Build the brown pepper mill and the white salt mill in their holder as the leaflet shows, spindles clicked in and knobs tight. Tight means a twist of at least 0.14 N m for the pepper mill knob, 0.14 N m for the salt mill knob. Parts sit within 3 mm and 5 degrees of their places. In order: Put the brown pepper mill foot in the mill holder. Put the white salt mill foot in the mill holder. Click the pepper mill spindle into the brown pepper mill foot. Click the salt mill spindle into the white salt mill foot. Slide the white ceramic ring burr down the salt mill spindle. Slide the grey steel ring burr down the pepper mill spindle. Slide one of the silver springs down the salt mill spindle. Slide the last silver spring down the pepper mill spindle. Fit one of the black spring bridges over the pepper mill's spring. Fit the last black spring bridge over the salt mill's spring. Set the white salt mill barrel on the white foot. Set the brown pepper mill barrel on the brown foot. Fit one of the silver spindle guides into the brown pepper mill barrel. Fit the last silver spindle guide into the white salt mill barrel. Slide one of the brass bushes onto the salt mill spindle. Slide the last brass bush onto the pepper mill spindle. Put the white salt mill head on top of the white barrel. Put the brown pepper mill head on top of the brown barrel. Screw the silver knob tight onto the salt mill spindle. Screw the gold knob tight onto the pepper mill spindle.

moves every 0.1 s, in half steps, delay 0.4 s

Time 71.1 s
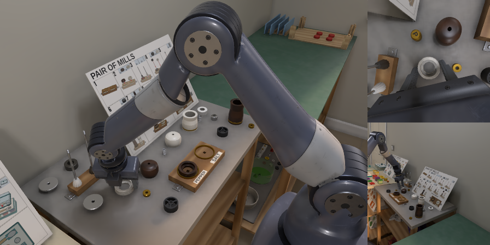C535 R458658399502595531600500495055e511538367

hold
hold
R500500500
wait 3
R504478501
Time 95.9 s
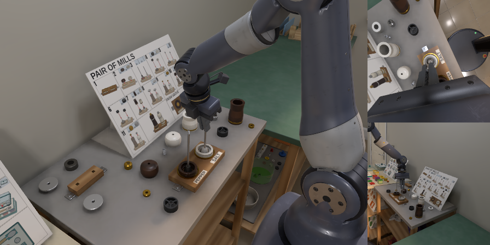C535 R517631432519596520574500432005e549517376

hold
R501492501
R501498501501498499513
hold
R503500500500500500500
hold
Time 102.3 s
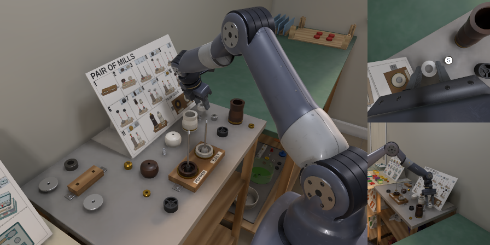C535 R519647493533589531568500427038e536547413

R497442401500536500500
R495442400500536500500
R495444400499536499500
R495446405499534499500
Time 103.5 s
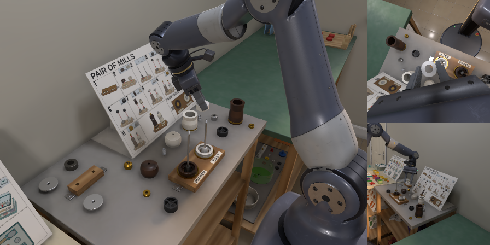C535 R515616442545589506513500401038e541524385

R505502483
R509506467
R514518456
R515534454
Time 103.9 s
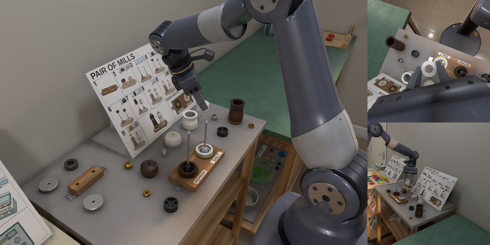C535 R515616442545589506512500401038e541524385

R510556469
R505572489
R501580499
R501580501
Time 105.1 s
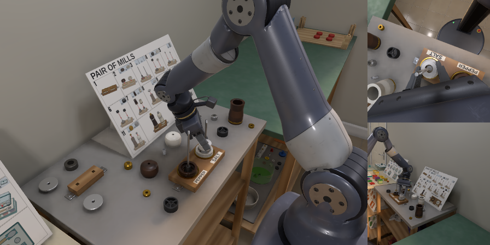C535 R518648432545589506512500401038e531532391

hold
hold
R499500501500500500514
hold
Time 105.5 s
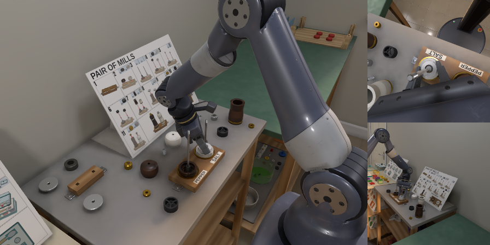C535 R518650432545589506512500401038e531532391

hold
R503498500
hold
R503488500
R499476499500498500500
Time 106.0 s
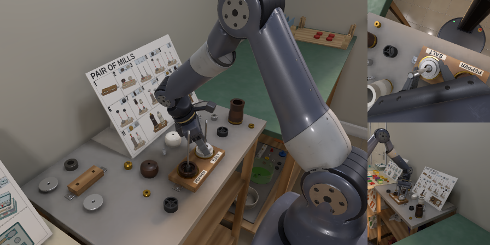C535 R518650432545589506512500401052e531533392

R480456498500490500500
R455446496500478500503
R425458493500462500500
R402478491500452500500
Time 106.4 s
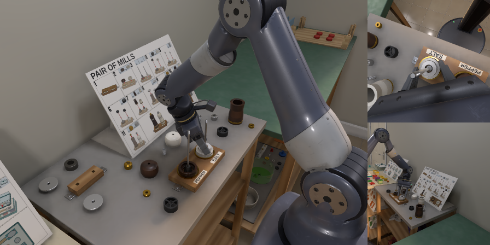C535 R518647432545589506513500401052e532531390

R392492490500448500500
R391498491499446501500
R391500491499446501500
R388500488501444501500
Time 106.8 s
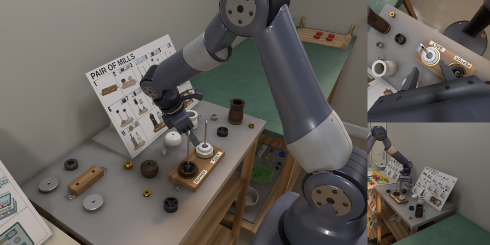C535 R505639431543589515533500406055e531529385

R386500487501444501500
R388500488499444501500
R386500490499444501500
R386500487500446503500
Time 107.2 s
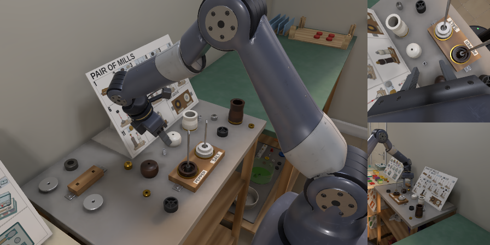C535 R478638429532589533572500430055e519535379

R386500487500446503500
R386500487500444500500
R386500487500444500500
R388502485500446503500
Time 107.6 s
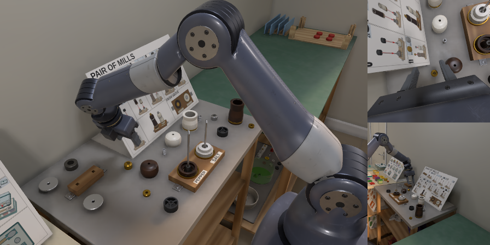C535 R453639426516589542594500465055e510541375

R391516485500448503500
R403532486499454501500
R436544492499468501500
R472546498500484503500
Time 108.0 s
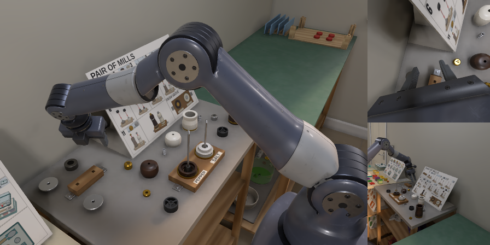C535 R431639423501589546600499501055e504548373

R493530502
hold
hold
hold
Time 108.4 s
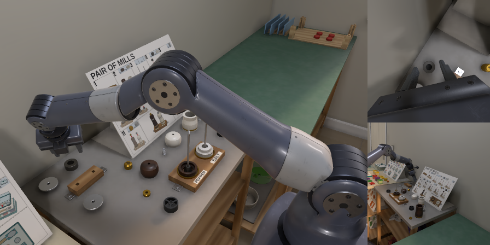C535 R413648421487589544595499530055e495562373

hold
R503498500
R504498501
hold
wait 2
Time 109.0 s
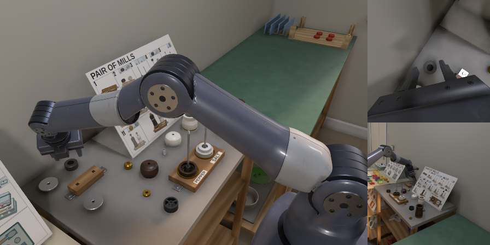C535 R413649421486589544595500530055e495563373

R501510501
R501522501
R501530501
R501530501
R501524501
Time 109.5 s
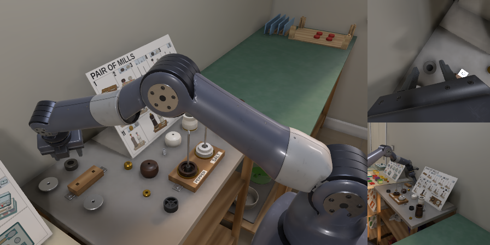C535 R413650421486589544595500530055e495563373

R503512500
R503504500
hold
R503498500500500500460
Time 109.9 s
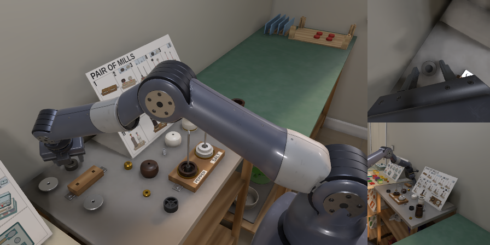C535 R412656421486589544595500530055e494567374

R503498500500500500460
R503498500500500500460
R501498501500500500460
R501498501499500501490
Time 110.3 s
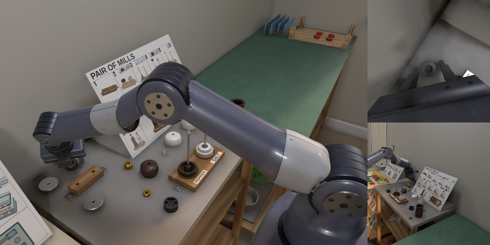C535 R413657421486589544595500530055e493567374

R503498500499500501490
R503498500500500500490
hold
hold
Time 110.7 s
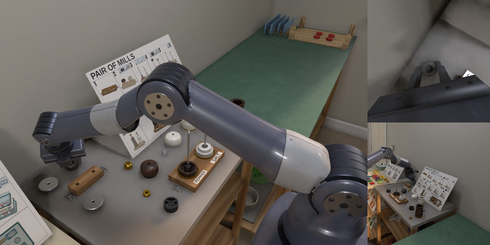C535 R412657421486589543595500530039e493567374

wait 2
R507476498
R518452498
R545432496500502500500
R572430493500504500500
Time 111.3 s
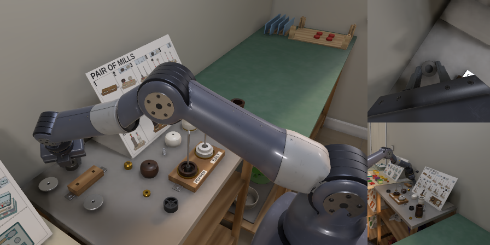C535 R413657421487589543595500530039e493567374

R590434488500506500500
R600442487499506499500
R603450487499506499500
R604450488500508500500
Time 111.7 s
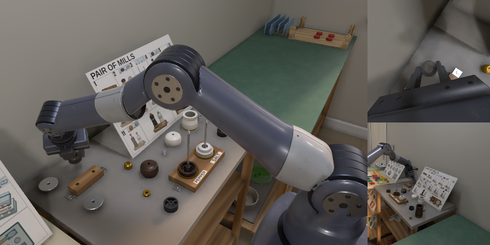C535 R421645420487589544596500529039e501553372

R601450488501508499500
R604450488500506497500
R604452488499506499500
R604450488500506500500
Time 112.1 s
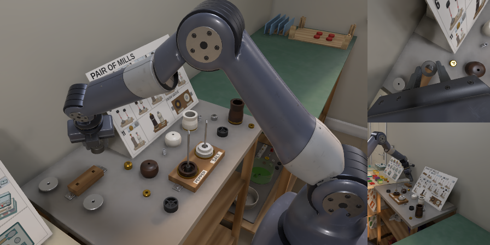C535 R443634417488589544597501524039e516534369

R603450487500508500500
R603450487499508499500
R601452488500506497500
R597454490501506499500
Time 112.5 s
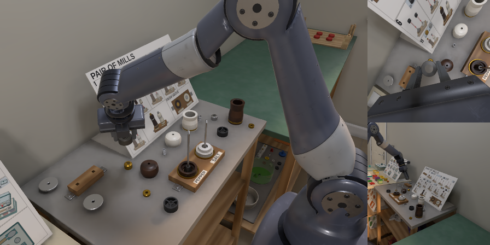C535 R464623414490589544598501520039e534521365

R580462490500506500500
R559472492
R532484497500502497500
hold
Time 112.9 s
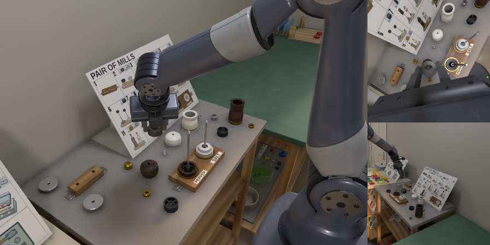C535 R486613411493589545599501515039e554513359

hold
R500500500
hold
hold
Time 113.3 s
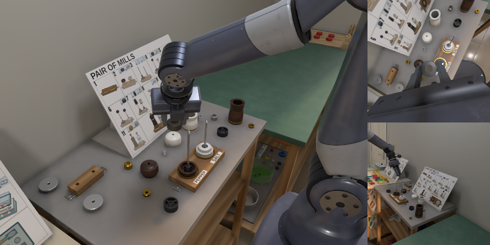C535 R494609410494589545599500513039e562511356

hold
hold
R500500500
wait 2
R501498501
R511500502
R530504506
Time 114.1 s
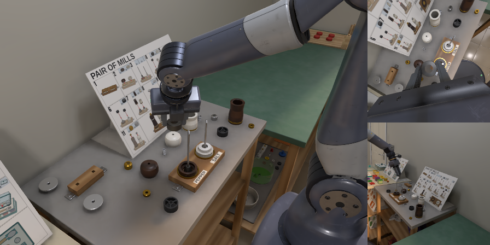C535 R494610410494589545599500513039e562511356

R541516508
R544536508
R536560506
R517578502
R504586501
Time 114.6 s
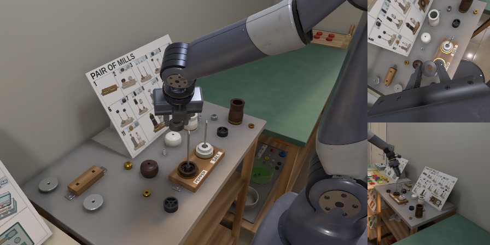C535 R498611411494589545599500514039e565511356

R501588501
R500586500
R500582500
R501566499
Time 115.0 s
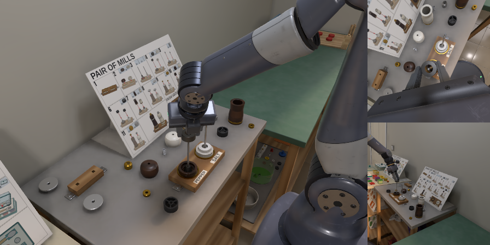C535 R503625412494589545599500513039e557512360

R501546499
R501526499
R503516500
R501508501
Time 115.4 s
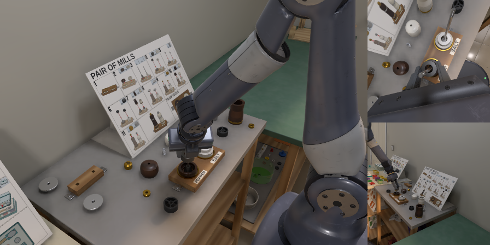C535 R503643412494589545599499513039e541518368

hold
hold
hold
hold
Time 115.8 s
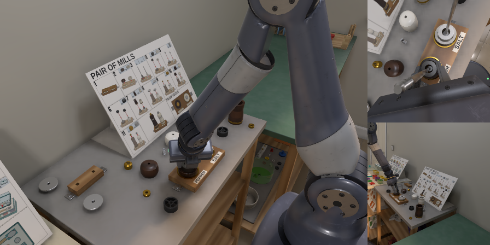C535 R503649412494589545599500513039e537520370

R503500500500500500513
hold
hold
hold
R500498500
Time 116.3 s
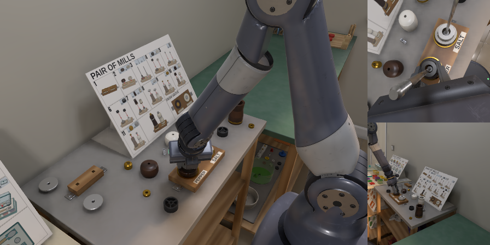C535 R503649412494589545599500513039e537520370

R501490499
R501476499
R503452500
R502430504500502500477
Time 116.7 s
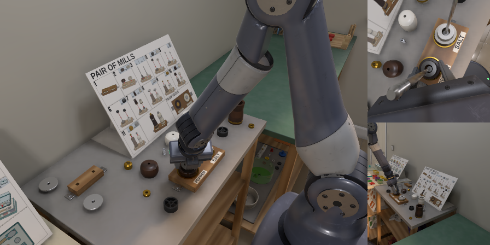C535 R503649412494589545599500513052e537520370

R500414511499506501500
R498408520500512500500
R496428540500522500500
R492452555500530500500
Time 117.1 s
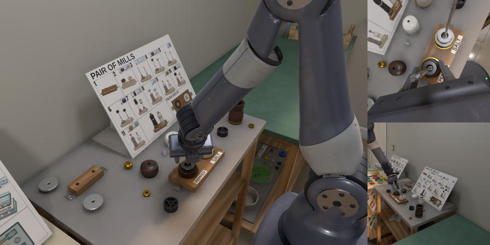C535 R503640412494589545599500513051e546516365

R488478563500534500500
R484492559500536500500
R475500550501536499500
R465500544501536499500
